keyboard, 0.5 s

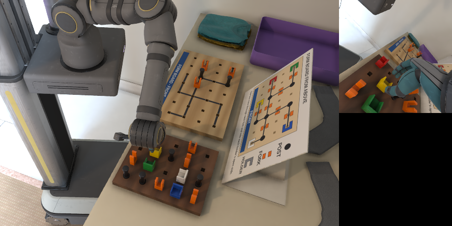R -1 737 513, 0 100 0, 33 0 94, 35, tips 12 16 105, 18 63 105, 4 63 105. Base. Camera 1573, 4 76 65, 100 -6 0

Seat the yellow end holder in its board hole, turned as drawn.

> f31 x11 thumb 1 6 0 index 0 -5 0 middle 0 -5 0
